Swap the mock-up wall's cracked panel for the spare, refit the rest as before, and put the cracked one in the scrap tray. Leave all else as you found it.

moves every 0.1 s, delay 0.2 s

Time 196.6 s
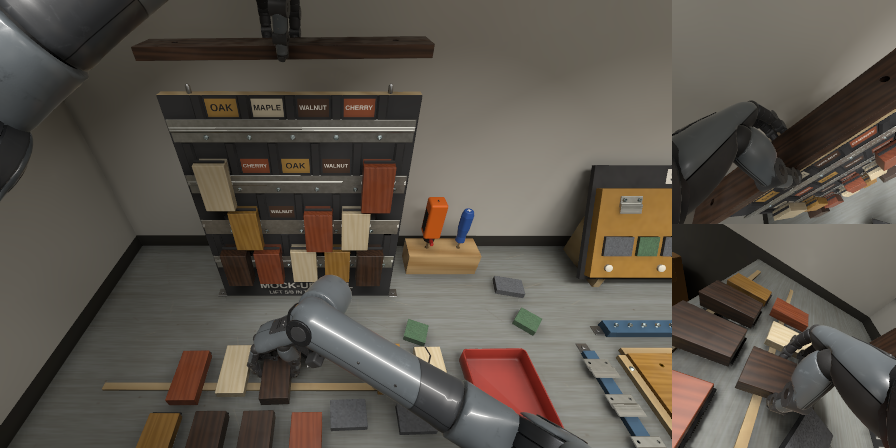C540 R474663324500599487401502515033t516511624i526577625m506544572r487540564e566617272 L487527378501600500499500400052t517489623i527420625m506420625r484420621e429528301 E500540

R500469501504500500500t504521498m500500497r500500497e502498502 Li501515498m499510498r497504499
R501461504509500500500m500500497r500500497 Li501515498m499510498r497503500
R502460507518500500500 Li501515498m499510498r497503500
R502462510526500500500m500500497r500501498 Li501515498m499510498r497503500
R502464512531500500500 Li501515498m499510498r497504500
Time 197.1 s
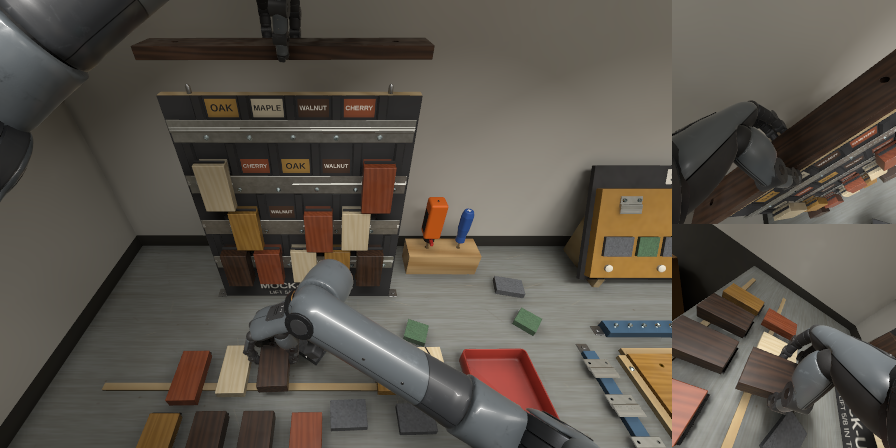C540 R474649326500600497401500515033t515511624i526577625m506544567r487540559e568617273 L487527378501600500499500400052t517489623i527420625m506420625r484419621e429528301 E500540

R502465513533500500500 Li501515498m499510498r497504500
R502467513533500500500t504521497m500501498r500501499 Li501515498m499510498r497503500
R502468513533500500500 Li501515498m499510498r497504500
R502468514534500500500 Li501515498m499510498r497504499
R502469515534500500500 Li501515498m499510498r497504499
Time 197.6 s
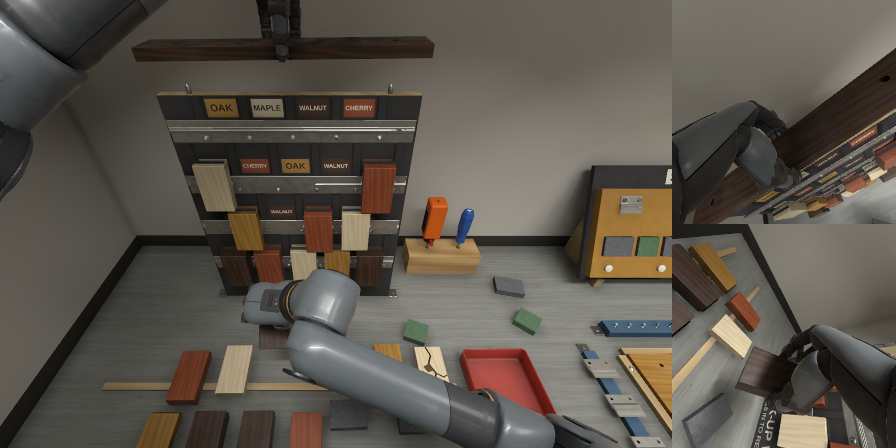C540 R475629335500585553401492513033t516511624i526577625m506544564r487542557e575616272 L487527378501600500499500400052t517489623i527420625m506420625r484420621e429528301 E500540

R502469515534500500500 Li501515498m499510498r497503500
R502470516533500500500 Li501515498m499510498r497503500
R502471523532500500500 Li501515498m499510498r497503500
R502473532530500500500 Lt503473495i501515498m499510498r497504500
R502481535521500500500 Li501515498m499510498r497504500
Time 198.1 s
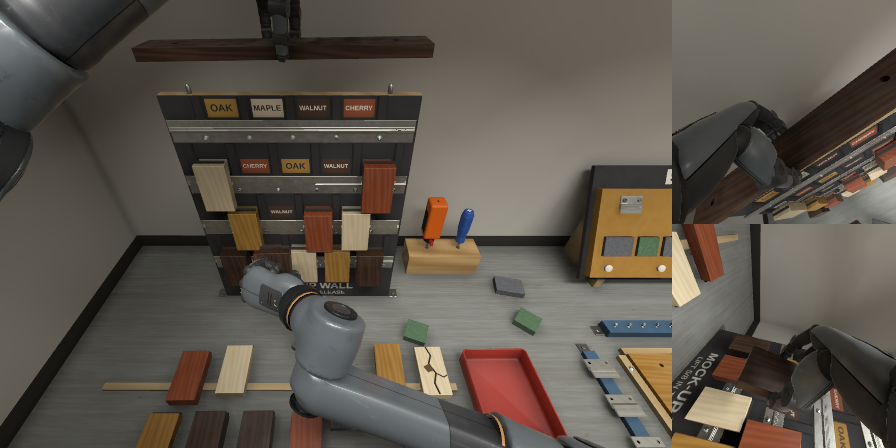C540 R476611345500537593401486505033t516511624i526577625m506545563r487542557e578619267 L487527378501600500499500400052t517489623i527420625m506420625r484419621e429528301 E500540

R501492531510500500500 Li501515498m499510498r497504500
R500497525504500500500 Lt502473495i501515498m499510498r497503500
R501499520 Li501515498m499510498r497503499
R501499515 Li501515498m499510498r497503499
R500499513 Li501515498m499510498r497503500
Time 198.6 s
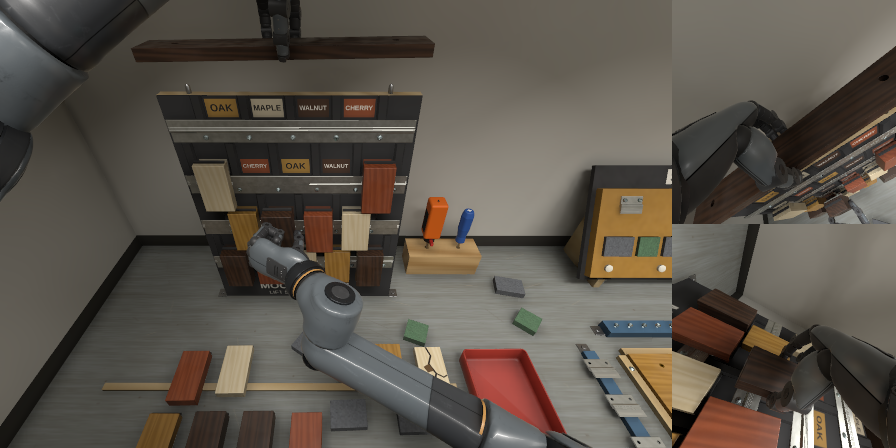C540 R477604362500512599401486502033t516511624i526577625m506545563r487542557e573619268 L487527378501600500499500400052t518489623i527420625m506420625r484420621e429528301 E500540

R500499511 Lt501473495i501515498m499510498r497503500
R501500509 Li501515498m499510498r497503500
R501501505 Li501515498m499510498r497503500
R502503504 Li501515498m499510498r497503500
R502508504 Li501515498m499510498r497503500
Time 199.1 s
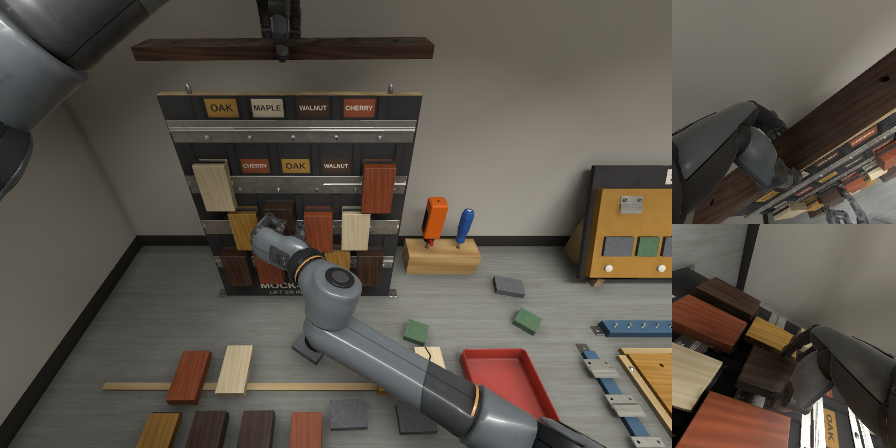C540 R477604368500512599401485501033t516511624i526577625m506545563r487542557e571618271 L487527378501600500499500400052t517489623i527420625m506420625r484420621e429528301 E500540

R502512504 Li501515498m499510498r497504500
R501514504 Li501515498m499510498r497504500
R501514503 Li501515498m499510498r497504499
R502510503 Li501515498m499510498r497504499
Li501515498m499510498r497503500
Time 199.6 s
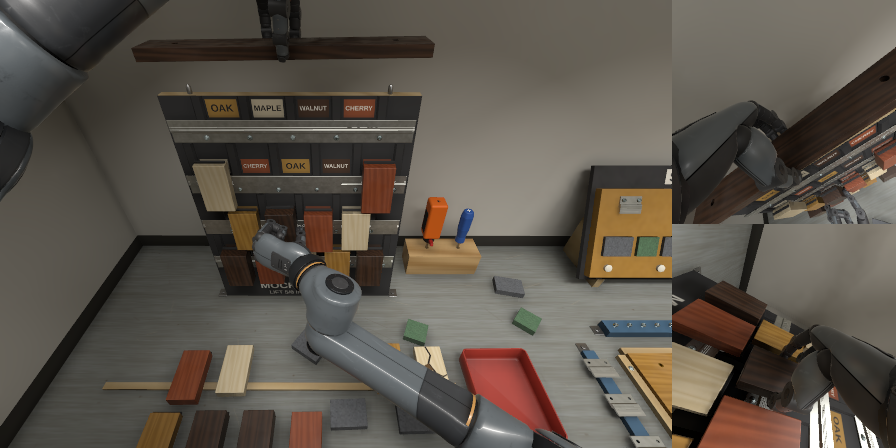C540 R477608368500512599401485501033t516511624i526577625m506545563r487542557e570620269 L487527378501600500499500400052t517489623i527420625m506420625r484420621e429528301 E500540

R501504503 Li501515498m499510498r497503500
Li501515498m499510498r497503500
Rt505519498r500501500 Li501515498m499510497r497503500
R502503503t502509500i499490499 Li501515498m499510497r497503500
R502502502t500499500i500500501r500499500 Li501515498m499510498r497503500
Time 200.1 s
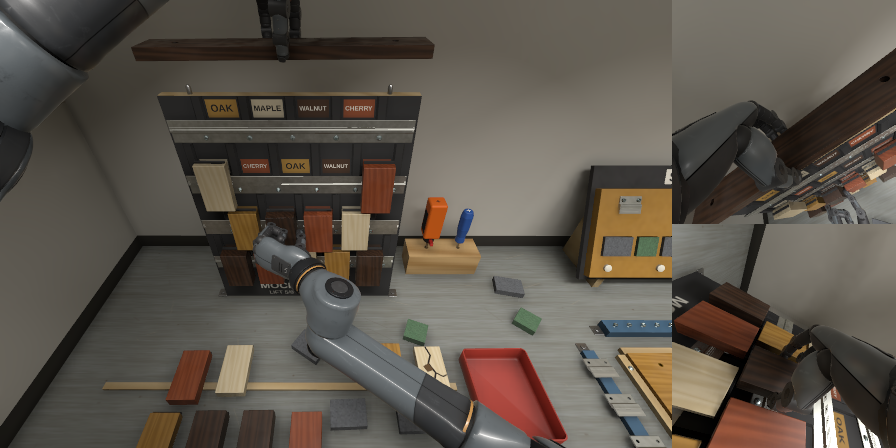C540 R477610368500512599401485501033t515511623i526577625m506545563r487542557e568621267 L487527378501600500499500400052t517489623i527420625m506420625r484420621e429528302 E500540

R502501502i500501500r500499500 Li501515498m499510498r497504500
R501500500t500498500i500501500 Li501515498m499510498r497504500
R501499498t500498500i500501499 Li501515498m499510498r497504499
R501499496t500496500i500502500 Li501515498m499510498r497504499
R501499489t500495500i500502500 Li501515498m499510498r497503500
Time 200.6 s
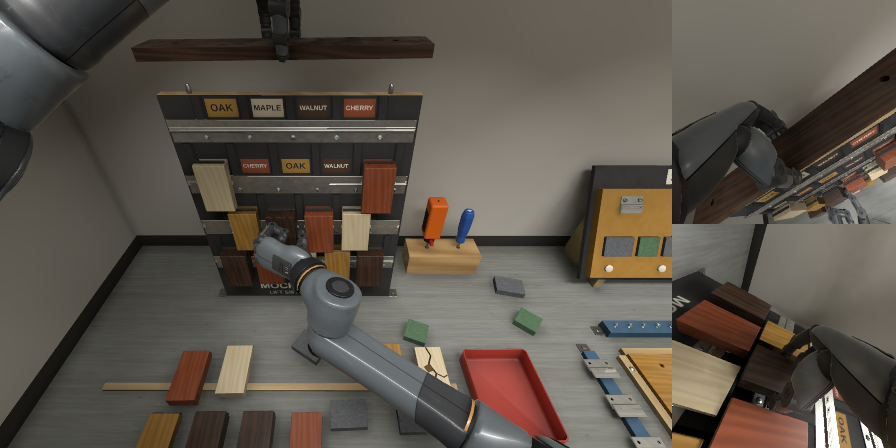C540 R477610368500512599401486502036t515510624i527580625m506545563r487542557e569620267 L487527378501600500499500400052t517489623i527420625m506420625r484420621e429528301 E500540

R501499479 Li501515498m499510498r497503500
R504501470497500500500t500496500 Li501515498m499510498r497503500
R511506464491500500500t500501500i500502500m500499504r500499504 Li501515498m499510498r497503500
R521512466482500500500t501503500m500500506r500499505 Li501515498m499510498r497503500
R533519474473500500500m500500506r500500506 Li501515498m499510498r497503500
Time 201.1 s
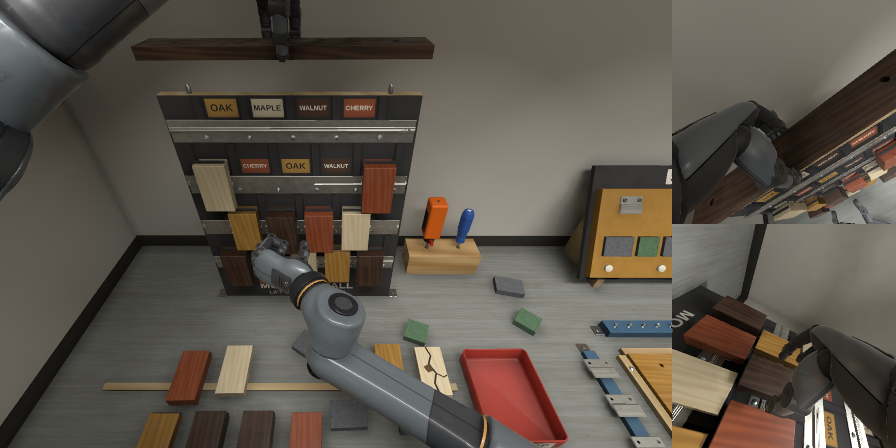C540 R478610358500516599401486502042t516505624i527582625m506545564r487542557e573622263 L487527378501600500499500400052t517489623i527420625m506420625r484419621e429528301 E500540

R539523481467500500500t501502500m500500506r500500506 Li501515498m499510498r497504500
R541526483465500500500m500500505 Li501515498m499510498r497504500
R541526484464500500500m500500504 Li501515498m499510498r497504500
R541526484464500499500 Li501515498m499510498r497504499
R541525485465500499500r500500501 Li501515498m499510498r497504499
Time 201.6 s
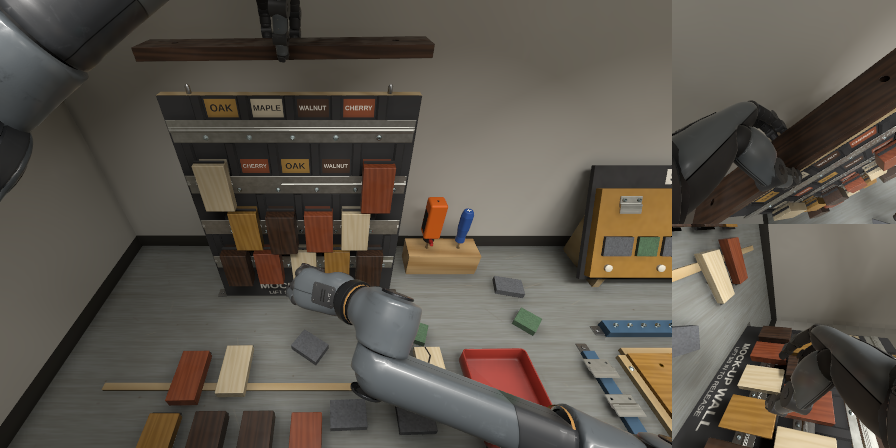C540 R497624344500564577401488509039t517508624i527584625m506544573r487541566e595611265 L487527378501600500499500400052t517489623i527420625m506420625r484420621e429528301 E500540

R541526485465500500500 Li501515498m499510498r497503500
R542526486464500500500 Li501515498m499510498r497503500
R543526487464500500500 Li501515498m499510498r497503500
R538528489468501500500 Li501515498m499510498r497504500
R531533490473501500500 Li501515498m499510498r497504500
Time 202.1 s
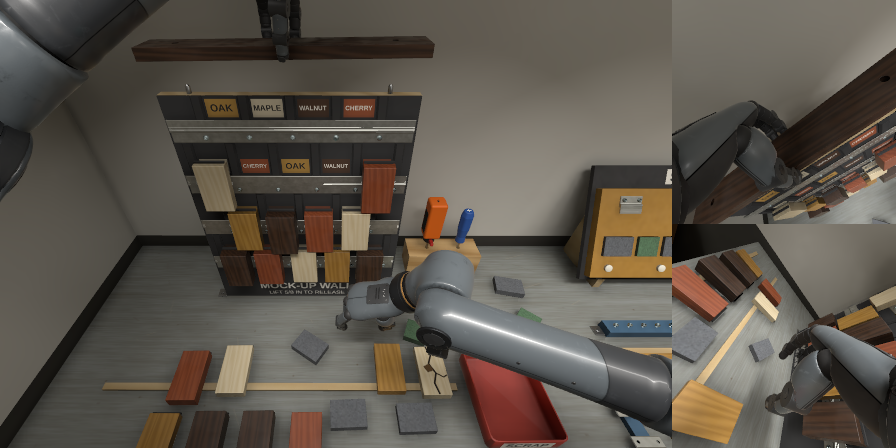C540 R520640334500598522401497514039t517509624i527584625m506544575r487541567e613590268 L487527378501600500499500400052t517489623i527420625m506420625r484419621e429528301 E500540

R521533494481500500500 Li501515498m499510498r497503500
R510530497491500500500 Li501515498m499510498r497504499
R502520499 Li501515498m499510498r497504499
R500508499500500500500 Li501515498m499510498r497503500
R500501500 Li501515498m499510498r497503500
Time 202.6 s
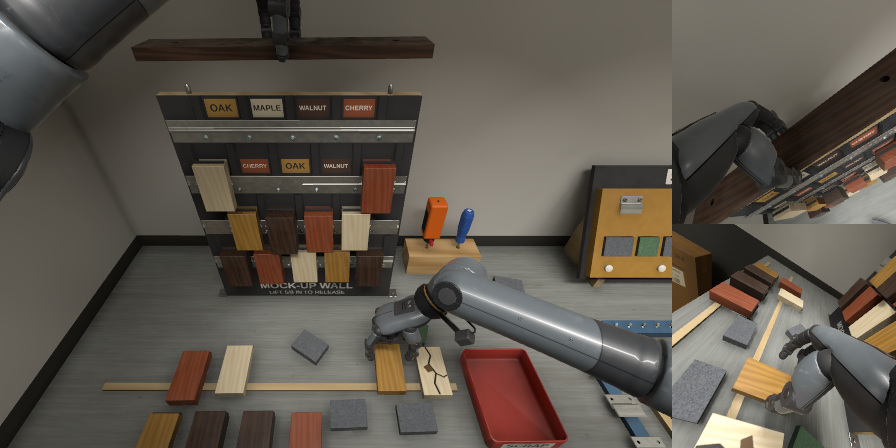C540 R532657329500599486401502515039t517509624i527584625m506544575r487541567e613589269 L487527378501600500499500400052t517489623i527420625m506420625r484420621e429528301 E500540

Li501515498m499510498r497503500
Rt500499500i500502500 Li501515498m499510498r497503500
R500504500t500498500 Li501515498m499510498r497503500
R500512499500501500500i500502500 Li501515498m499510498r497503500
R500517498 Li501515498m499510498r497504500
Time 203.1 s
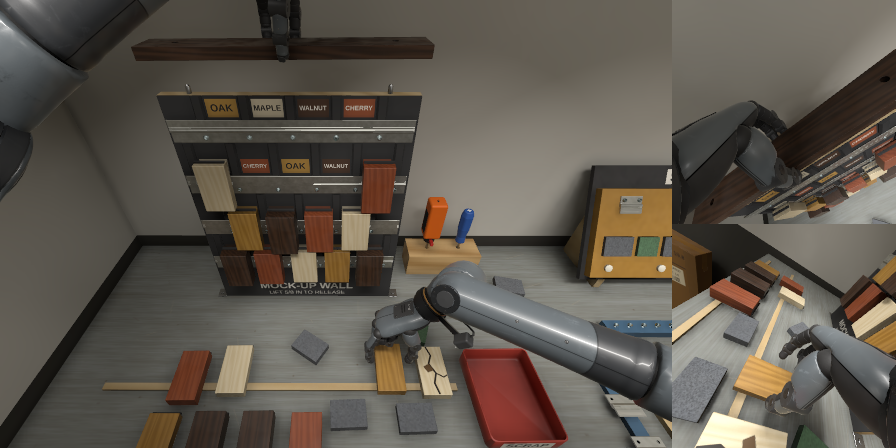C540 R532658329499599487401501515040t517508624i527585625m506544575r487541567e613590269 L487527378501600500499500400052t517489623i527420625m506420625r484419621e429528301 E500540

R500517499 Li501515498m499510498r497504500
R500512499 Li501515498m499510498r497504500
R500504499501500500500 Li501515498m499510498r497504499
Li501515498m499510498r497504499
Li501515498m499510498r497503500
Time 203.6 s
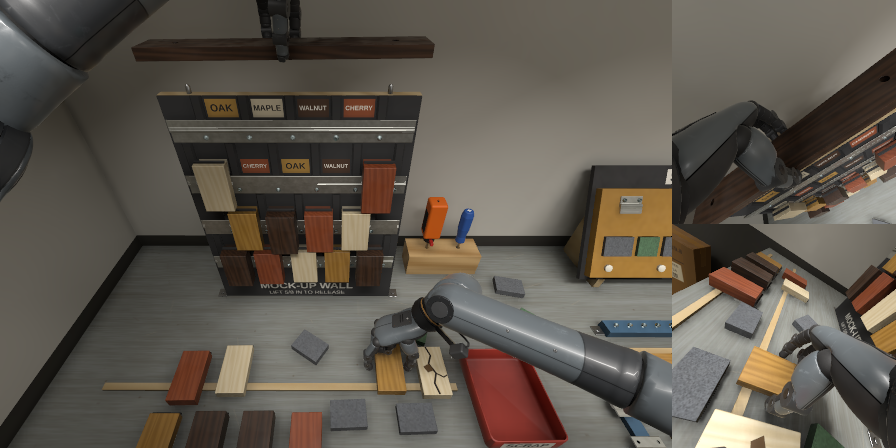C540 R532665329499599486401501516042t517507624i527586625m506544575r487541567e611593269 L487527378501600500499500400052t517489623i527420625m506420625r484420621e429528301 E500540

R500500500 Li501515498m499510498r497503500
Rt500504500i499496500 Li501515498m499510498r497503500
Li501515498m499510498r497503500
Ri499496500 Li501515498m499510498r497503500
Rt500503500i499495500 Li501515498m499510498r497503500
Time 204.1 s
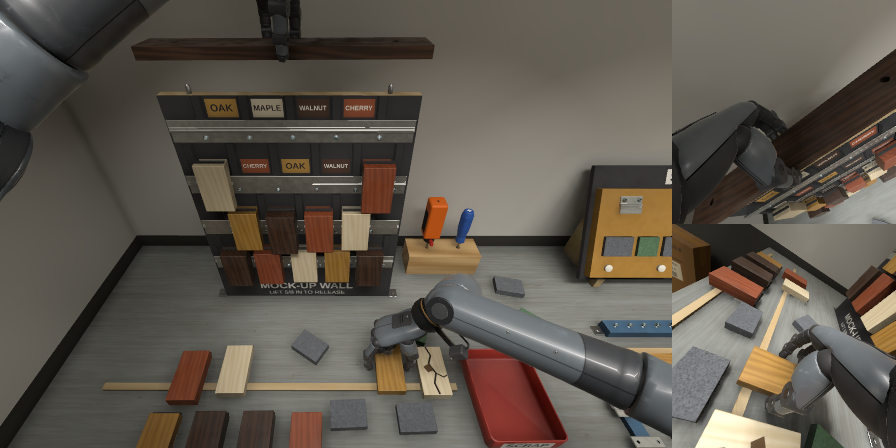C540 R532665329499599487401501516039t517509624i527584625m506544575r487541567e611593269 L487527378501600500499500400052t517489623i527420625m506420625r484419621e429528301 E500540

Li501515498m499510498r497504500
Rt500498500i500499500 Li501515498m499510498r497504500
Rt501506500i500493499m500500499r500500499 Li501515498m499510498r497504500
Rt501514499i499486498m500500497r500500497 Li501515498m499510498r497504499
Rt501520498i498481497 Li501515498m499510498r497504499
Rm500500497r500500497 Li501515498m499510498r497503500
R500492499t502521497i498480496m500500497r500500497 Li501515498m499510498r497503500
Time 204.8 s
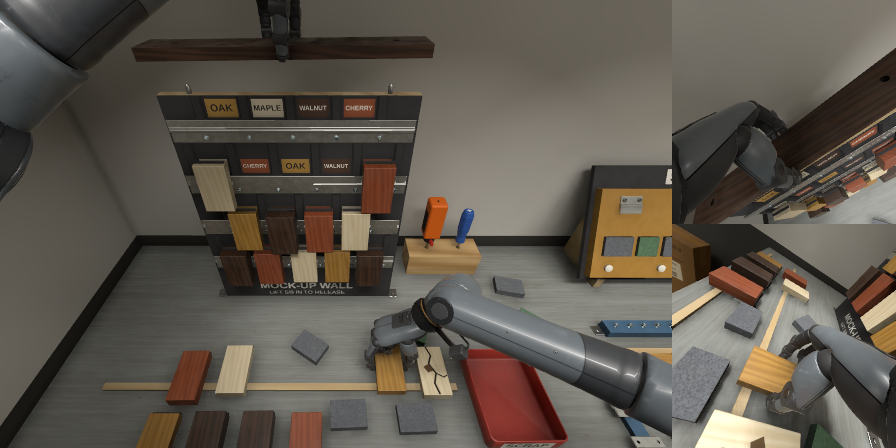C540 R532665329499599487401501516034t517511624i526578625m506544573r487541565e611593269 L487527378501600500499500400052t517489623i527420625m506420625r484420621e429528301 E500540

R500482500t503521497m500500497r500500497 Li501515498m499510498r497503500
R498472501502500500500t504521497m500500497r500500497 Li501515498m499510498r497504500
R495463501505500500500m500500497r500500497 Li501515498m499510498r497504500
R488457504512500500500 Li501515498m499510498r497503500
R478453507520500500500m500500497r500501498 Li501515498m499510498r497504499
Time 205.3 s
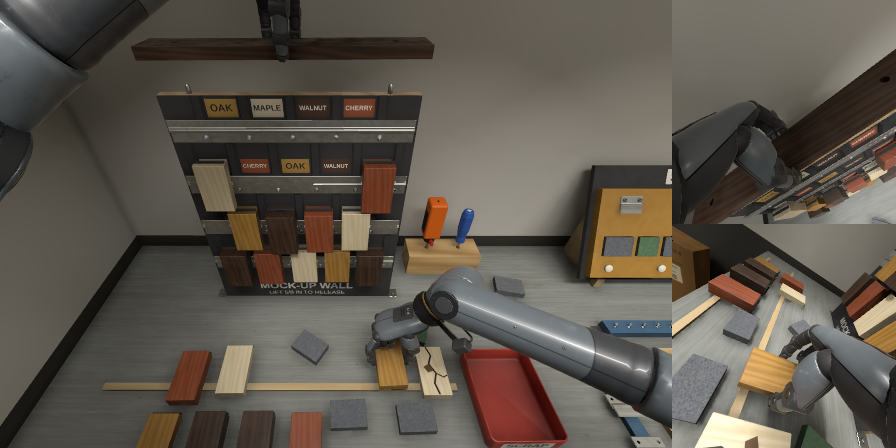C540 R531658329499599488401501516032t515512623i526578625m506544568r487541561e613590268 L487527378501600500499500400052t517489623i527420625m506420625r484420621e429528301 E500540

R472450509526500500500 Li501515498m499510498r497504499
R470449510529500500500 Li501515498m499510498r497503500
R469450510530500500500t504521497m500501498r500501499 Li501515498m499510498r497503500
R469451511530500500500 Li501515498m499510498r497503500
R470451512530500500500 Li501515498m499510498r497503500
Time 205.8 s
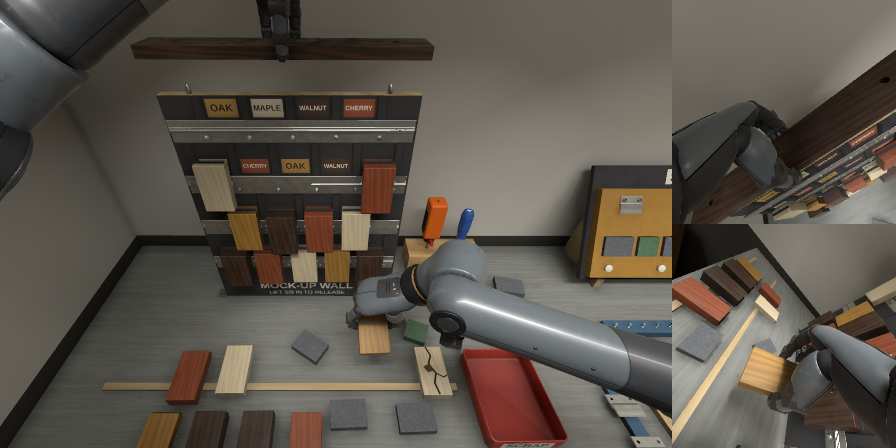C540 R520632335500596527401496515032t515512624i526578625m506544565r487542558e616586268 L487527378501600500499500400052t517489623i527420625m506420625r484420621e429528301 E500540

R470451512530500499500 Li501515498m499510498r497503500
R469452512531500499500 Li501515498m499510498r497503500
R469453513531500500500 Li501515498m499510498r497504500
R470453513530500500500 Li501515498m499510498r497504500
R470452513530500500500 Li501515498m499510498r497504500
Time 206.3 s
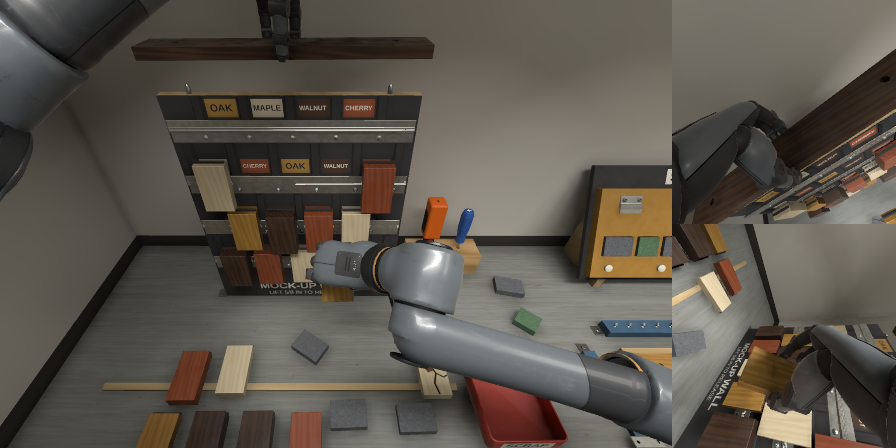C540 R503605343501567574401490510033t515512624i526578625m506545563r486543557e606595273 L487527378500600500499500400052t517489623i527420625m506420625r484419621e429528301 E500540

R473457519528500500500 Li501515498m499510498r497504499
R477464528524499499500 Li501515498m499510498r497504499
R485476532516499499500 Li501515498m499510498r497503500
R494490530507500500500 Li501515498m499510498r497503500
R500498525 Li501515498m499510498r497503500
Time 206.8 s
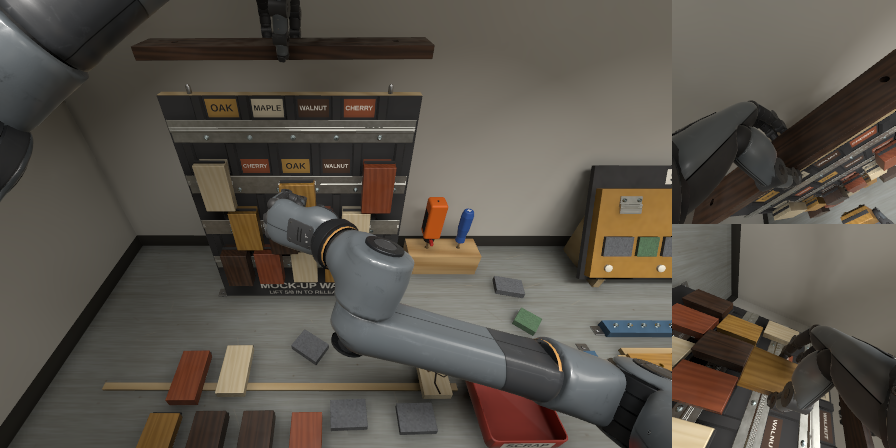C540 R487580354501522598401487504033t516512624i526578625m506545563r486543557e591600283 L487527378501600500499500400052t517489623i527420625m506420625r484420621e429528301 E500540

R501499519 Li501515498m499510498r497503500
R501499515t505521497i498479495 Li501515498m499510498r497503500
R500499513 Lt502473495i501515498m499510498r497504500
R500499511 Li501515498m499510498r497504500
R502500509 Li501515498m499510498r497504500
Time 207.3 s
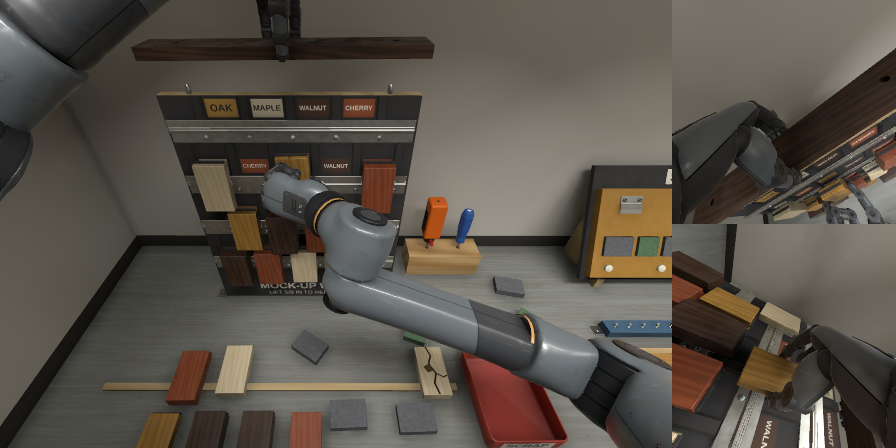C540 R486577367501516599401487503033t516512624i526578625m506545563r486543557e586598287 L487527378501600500499500400052t517489623i527420625m506420625r484419621e429528301 E500540

R502501505 Li501515498m499510498r497504499
R502504504 Li501515498m499510498r497504499
R501508504 Li501515498m499510498r497503500
R501513503500500500500 Li501515498m499510498r497503500
R501515503 Li501515498m499510498r497503500
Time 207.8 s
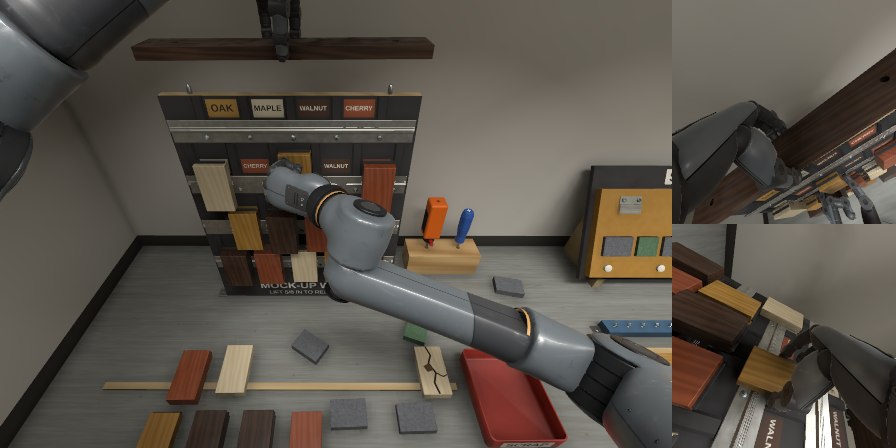C540 R486577371501515599401487503033t517511624i526577625m506545563r486543557e586597288 L487527378501600500499500400052t517489623i527420625m506420625r484420621e429528302 E500540

R501514503 Li501515498m499510498r497503500
R501510503 Li501515498m499510498r497503500
R501506503t502522497i498481496 Li501515498m499510498r497504500
Li501515498m499510498r497504500
Li501515498m499510498r497504500
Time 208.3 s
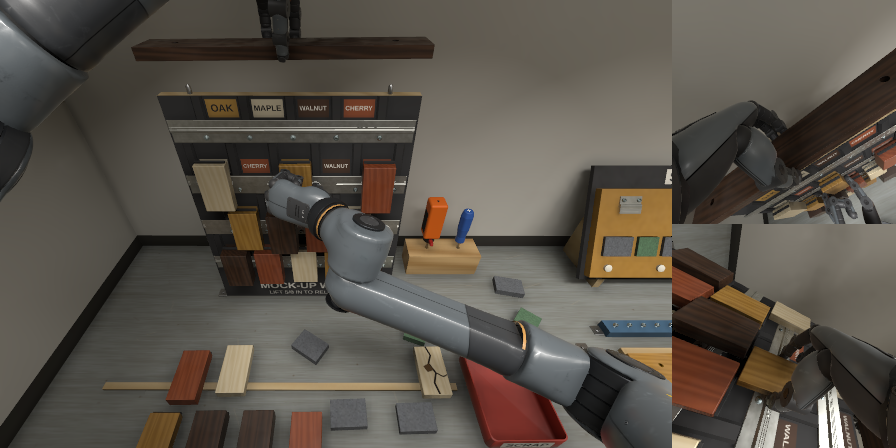C540 R486582371500515599401487502033t517511624i526577625m506545563r486543557e585601285 L487527378501600500499500400052t517489623i527420625m506420625r484419621e429528301 E500540

Rt503520497 Li501515498m499510498r497504499
Rt501510500i499491499 Li501515498m499510498r497504499
R501502503t501500500i500500501 Li501515498m499510498r497503500
R501501502t500499500i500501500 Li501515498m499510498r497503500
R502500501t500499500i500502500 Li501515498m499510498r497503500
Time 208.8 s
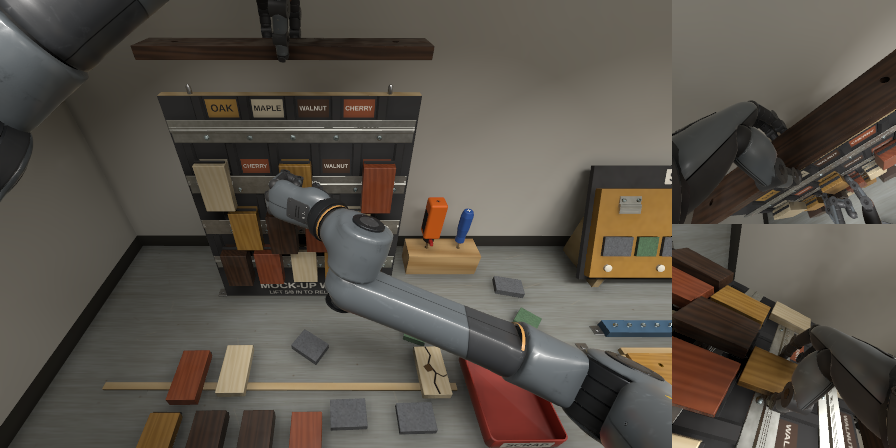C540 R486583371500515599401486502034t516511624i526578625m506545563r486543557e585601285 L487527378501600500499500400052t517489623i527420625m506420625r484420621e429528302 E500540

R501500500t500499500i500502500 Li501515498m499510498r497504500
R500500498t500497500i500503500 Li501515498m499510498r497504500
R500500491i500503500 Li501515498m499510498r497503500
R500500480t501499500i501503500m500499502r500499502 Li501515498m499510498r497504499
R500501470498501500500t501501500m500500506r500499505 Li501515498m499510498r497504499
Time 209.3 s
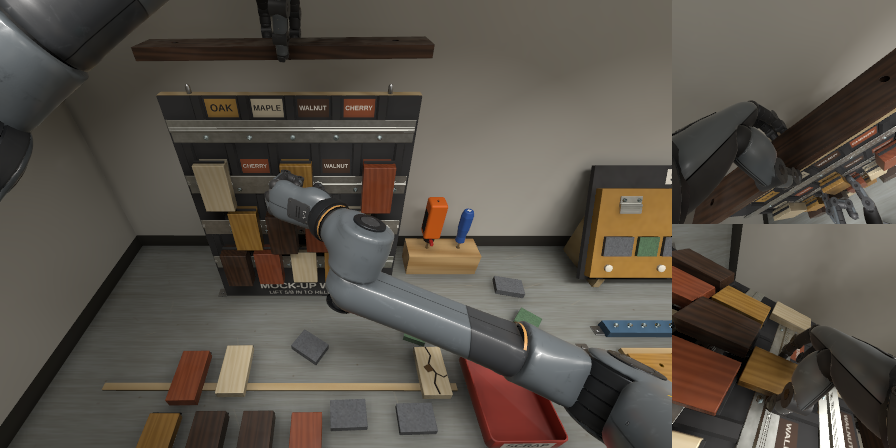C540 R486583370500515599401487503039t516508624i527581625m506545563r486543557e586601285 L487527378501600500499500400052t517489623i527420625m506420625r484420621e429528301 E500540

R499505462496500500500t501502500m500500506r500499505 Li501515498m499510498r497503500
R495515459488500500500m500500506r500499506 Li501515498m499510498r497503500
R492526458479500500500m500500505r500499505 Li501515498m499510498r497503500
R489534458473500500500m500499505 Li501515498m499510498r497503500
R488538458470500500500e491505500 Li501515498m499510498r497503500
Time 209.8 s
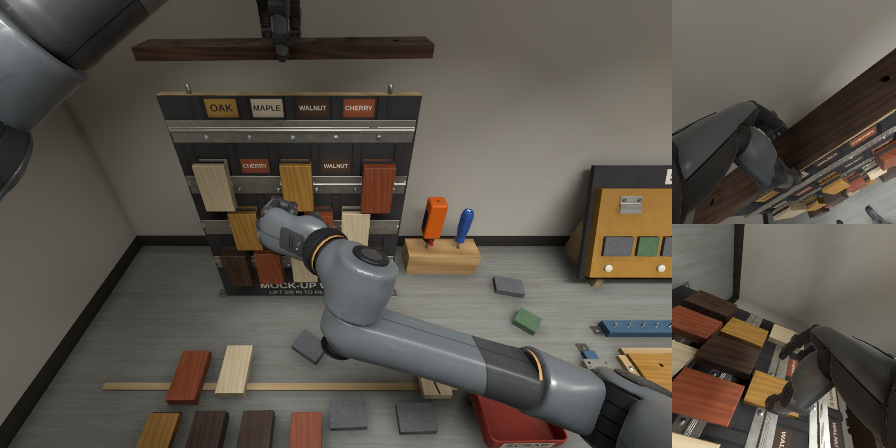C540 R485588352501528596401487504039t517508623i527583625m506545570r487541564e588604280 L487527378501600500499500400052t517489623i527420625m506420625r484419621e429528301 E500540

R487539459469500500500r500500501 Li501515498m499510498r497503500
R488539459468500500500 Li501515498m499510498r497504500
R488539459469500500500 Li501515498m499510498r497504500
R488540460469500500500 Li501515498m499510498r497504500
R488540461469500500500 Li501515498m499510498r497504499
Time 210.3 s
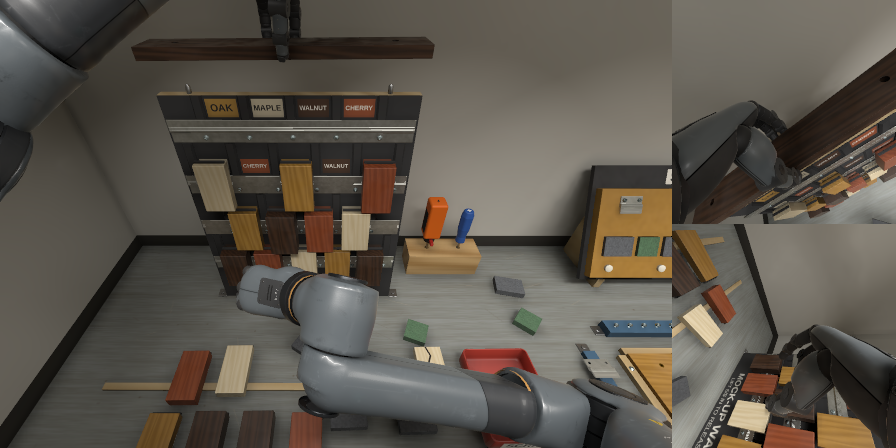C540 R478611328500575566401491511038t517509623i527583625m506544574r487540567e583608279 L487527378501600500499500400052t517489623i527420625m506420625r484420621e429528301 E500540

R488540462469500500500 Li501515498m499510498r497504499
R488541462469500500500 Li501515498m499510498r497503500
R488542462469500500500 Li501515498m499510498r497503500
R490542466473500501500 Li501515498m499510498r497503500
R492541475480500501500 Li501515498m499510498r497503500
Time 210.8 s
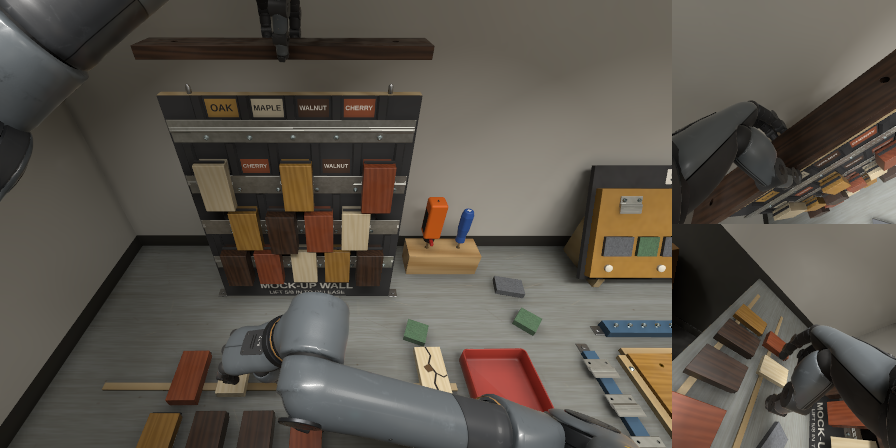C540 R471635305500599513401498514038t517509623i527583625m506544574r487540567e576615273 L487527378501600500499500400052t517489623i527420625m506420625r484419621e429528301 E500540

R495537484488500500500 Li501515498m499510498r497503500
R498530493495500500500 Li501515498m499510498r497504500
R500519498 Li501515498m499510498r497504500
R501508500 Li501515498m499510498r497504500
Li501515498m499510498r497504499
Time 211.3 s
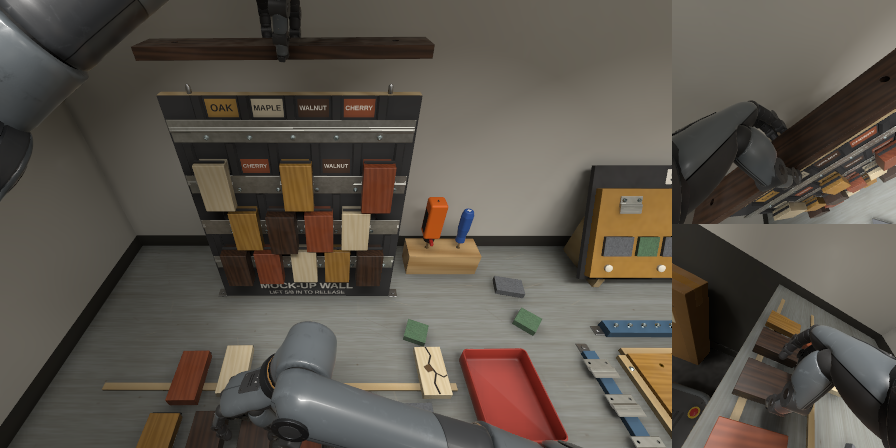C540 R468655294500599486401502514038t517509623i527583625m506544574r487540567e574620266 L487527378501600500499500400052t517489623i527420625m506420625r484420621e429528301 E500540

Li501515498m499510498r497504499
Rt500499500i500501500 Li501515498m499510498r497503500
R500505500t500498500i500503500 Li501515498m499510498r497503500
R499513500499500500500 Li501515498m499510498r497503500
R499517500 Li501515498m499510498r497504500
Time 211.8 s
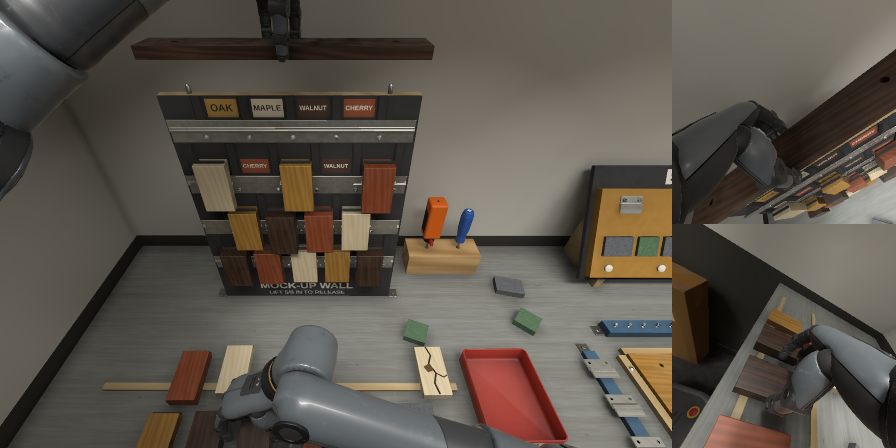C540 R468656294500599486401502514039t517508624i527584625m506544574r487540567e574620265 L487527378501600500499500400052t517489623i527420625m506420625r484419621e429528301 E500540

R500516499 Li501515498m499510498r497503500
R500511499 Li501515498m499510498r497503500
R500505500 Li501515498m499510498r497504499
Li501515498m499510498r497504499
Li501515498m499510498r497503500
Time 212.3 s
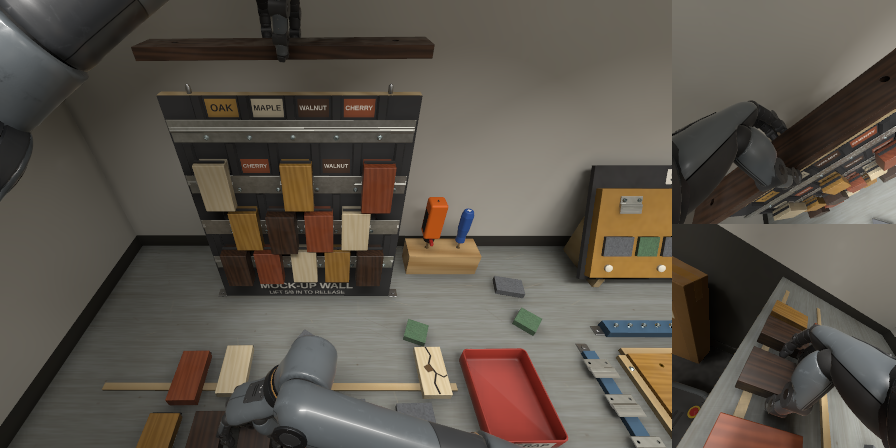C540 R468663294500599485401502514041t517507623i527586625m506544574r487540567e574621264 L487527378501600500499500400052t517489623i527420625m506420625r484420621e429528301 E500540

Li501515498m499510498r497503500
Rt500505500i499496500 Li501515498m499510498r497503500
Li501515498m499510498r497503500
Li501515498m499510498r497503500
Rt500498500i499495500 Li501515498m499510498r497503500
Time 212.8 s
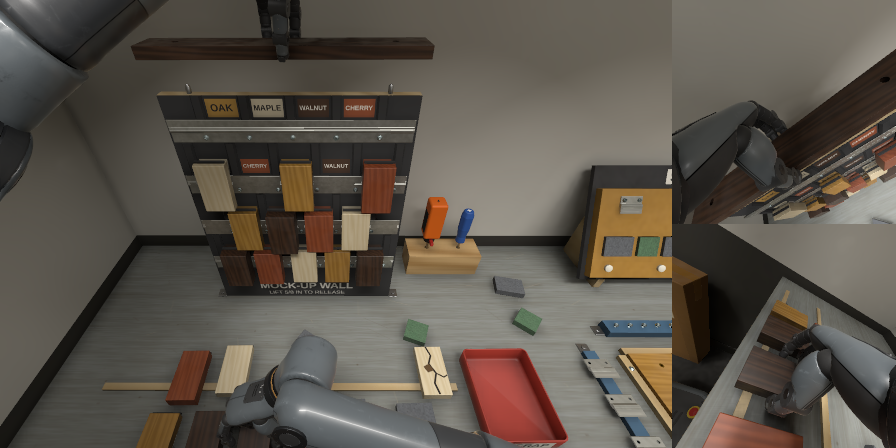C540 R468663294500599485401502514038t517509624i527584625m506544574r487540567e574621264 L487527378501600500499500400052t517489623i527420625m506420625r484419621e429528301 E500540

Li501515498m499510498r497504500
Ri500499500 Li501515498m499510498r497504500
Rt501507500i500494499m500500499r500500499 Li501515498m499510498r497504500
Rt501517499i499486498m500500497r500500497 Li501515498m499510498r497504499
Rt501522497i498481496 Li501515498m499510498r497504499
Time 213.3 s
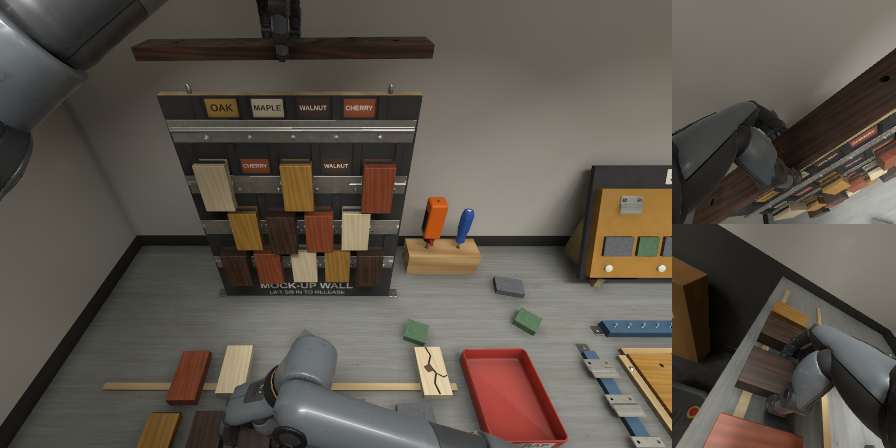C540 R468663294500599485401502514037t516508624i527580625m506544574r487540567e574621264 L487527378501600500499500400052t517489623i527420625m506420625r484420621e429528301 E500540

Rt501520498m500500497r500500497 Li501515498m499510498r497503500
R500492499t503521497i499480496m500500497r500500497 Li501515498m499510498r497503500
R500480500m500500497r500500497 Li501515498m499510498r497503500
R502469503503500500500m500500497r500500497 Li501515498m499510498r497503500
R506461507506500500500 Li501515498m499510498r497503500
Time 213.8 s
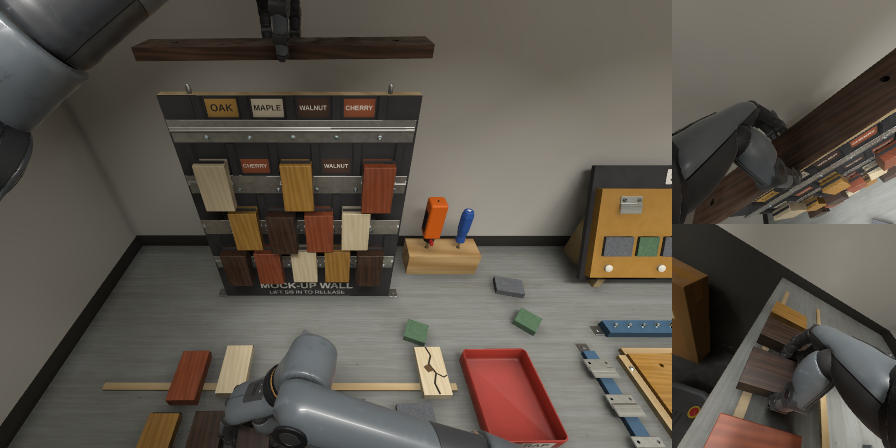C540 R468661294500599485401502514032t515512623i526578625m506544570r487540562e574621264 L487527378501600500499500400052t517489623i527420625m506420625r484419621e429528301 E500540

R512455514514500500500m500500497r500501497 Li501515498m499510498r497503500
R518452523522500500500 Li501515498m499510498r497504500
R522451529528500499500i498479496m500500497r500501498 Li501515498m499510498r497504500
R523452531529500499500e518488508 Li501515498m499510498r497504500
R523453532530500500500e519488506 Li501515498m499510498r497504499
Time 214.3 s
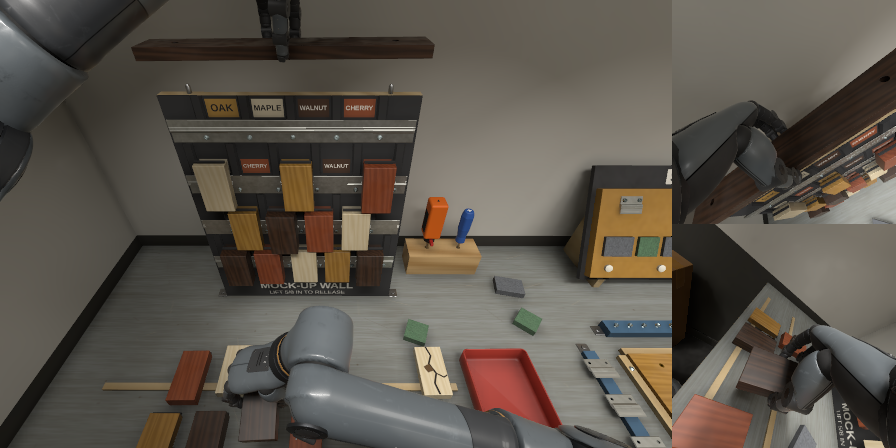C540 R474638303500599511401498515032t515512623i526578625m506544566r487541558e579617269 L487527378501600500499500400052t517489623i527420625m506420625r484420621e429528301 E500540

R524454532530500500500t504520497m500501499r500501499e521487505 Li501515498m499510498r497504499
R524454532530500500500 Li501515498m499510498r497503499
R523454532530500500500 Li501515498m499510498r497503500
R522455533530500500500 Li501515498m499510498r497503500
R522455534530500500500 Li501515498m499510498r497503500
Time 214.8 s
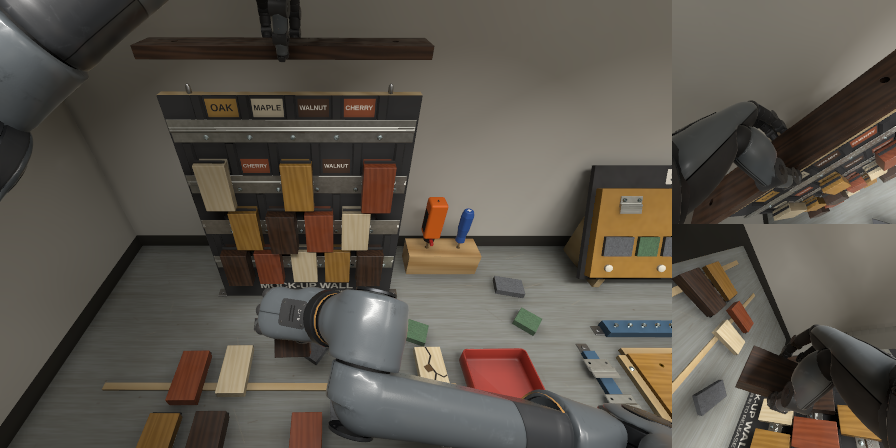C540 R487611323500577563401491511033t516512623i526578625m506545563r486543557e590610272 L487527378501600500499500400052t517489623i527420625m506420625r484420621e429528301 E500540

R523456534530500500500 Li501515498m499510498r497503500
R524456533530500500500 Li501515498m499510498r497503500
R522460537527500500500 Li501515498m499510498r497503500
R518467542523500500500 Li501515498m499510498r497503500
R512477541516501500500 Li501515498m499510498r497503500
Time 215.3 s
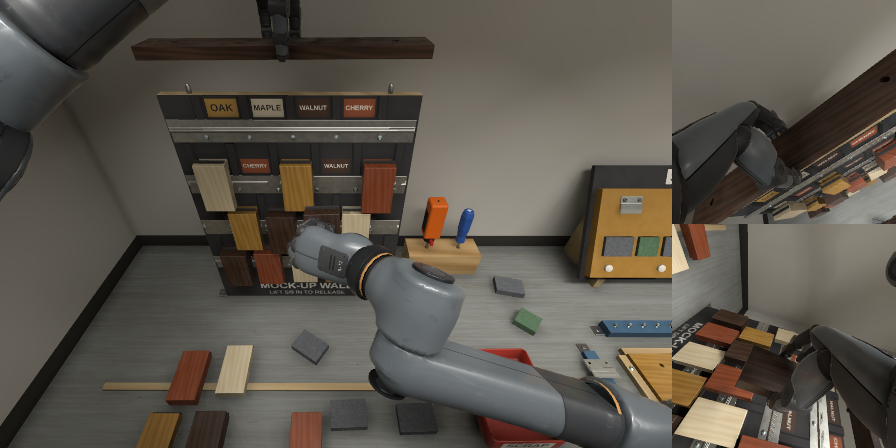C540 R500585343500532595401487504033t516512623i526578625m506545563r486543556e601603270 L487527378501600500499500400052t517489623i527420625m506420625r484419621e429528301 E500540

R505490535507500500500 Li501515498m499510498r497503500
R501497526502500500500 Li501515498m499510498r497503500
R500499519 Li501515498m499510498r497503500
R500500515 Li501515498m499510498r497504500
R500500513 Li501515498m499510498r497504500
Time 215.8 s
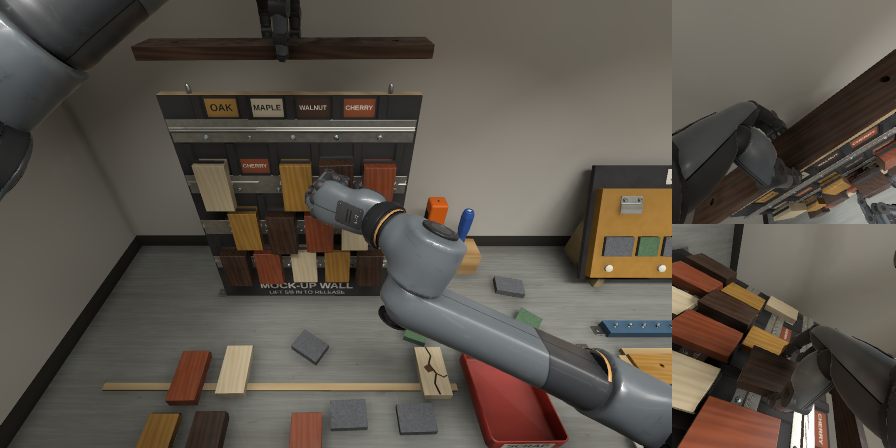C540 R504576362500514599401486502033t516512623i526578625m506545563r486543556e602600273 L487527378501600500499500400052t517489623i527420625m506420625r484419621e429528301 E500540

R500499511 Li501515498m499510498r497504500
R501500508 Li501515498m499510498r497504499
R501501505 Li501515498m499510498r497504499
R501504504 Li501515498m499510498r497503500
R501508503 Li501515498m499510498r497503500
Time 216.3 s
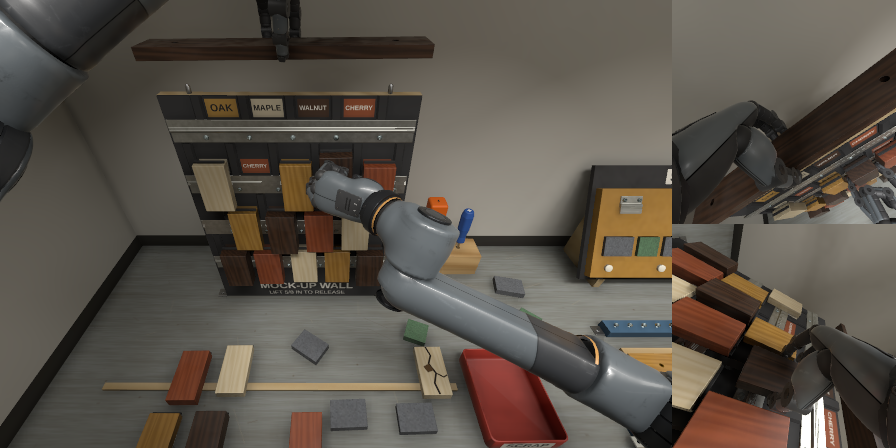C540 R504577368500514599401486502033t516512623i526578625m506545563r486543556e600599276 L487527378501600500499500400052t517489623i527420625m506420625r484420621e429528301 E500540

R501512503 Li501515498m499510498r497503500
R501514503 Li501515498m499510498r497503500
R501515503 Li501515498m499510498r497503500
R501511503 Li501515498m499510498r497503500
Li501515498m499510498r497504500
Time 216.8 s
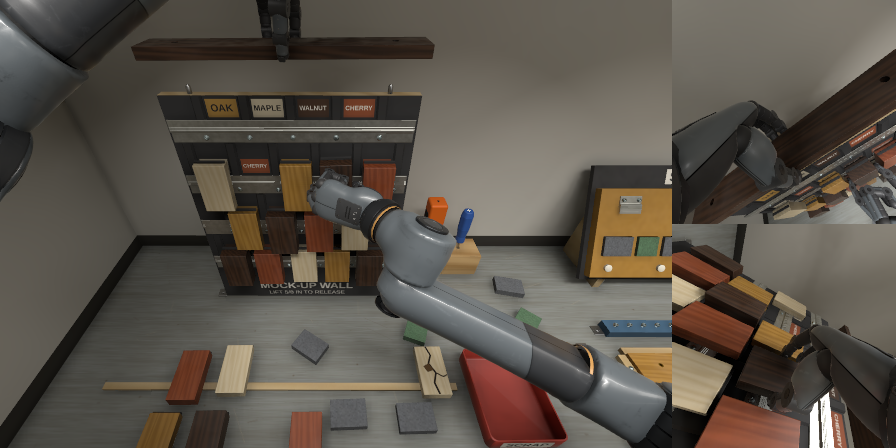C540 R504581368500513599401486502033t516512623i526578625m506545563r486543556e599601275 L487527378501600500499500400052t517489623i527420625m506420625r484419621e429528301 E500540

Rt505520498 Li501515498m499510498r497504500
Li501515498m499510498r497504499
Ri498481496 Li501515498m499510498r497504499
Rt502509500i499491499 Li501515498m499510498r497503500
R501502503t499500500i500500501 Li501515498m499510498r497503500
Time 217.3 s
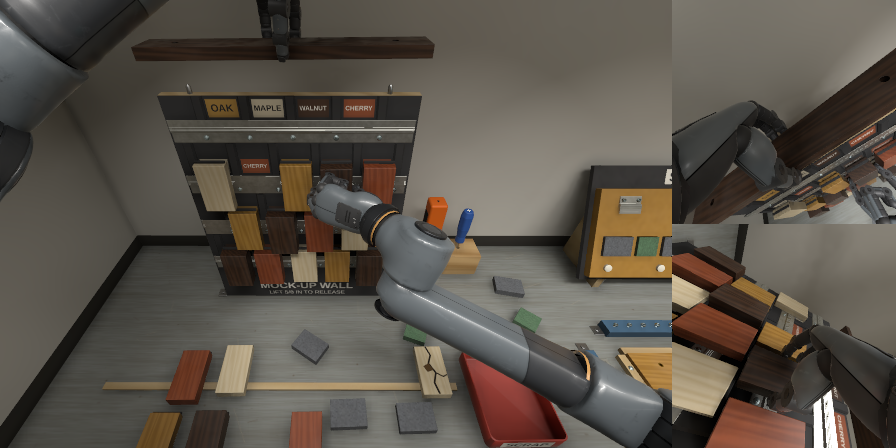C540 R504582368500513599401486502033t516512623i526578625m506545563r486543556e599603274 L487527378501600500499500400052t517489623i527420625m506420625r484420621e429528302 E500540

R501502502t499499500i500501500 Li501515498m499510498r497503500
R501501500t499499500i500501500 Li501515498m499510498r497503500
R500499498t500498500i500501500 Li501515498m499510498r497503500
R500498496t500497500i500502500 Li501515498m499510498r497503500
R500499489t500496500i500503500 Li501515498m499510498r497504500
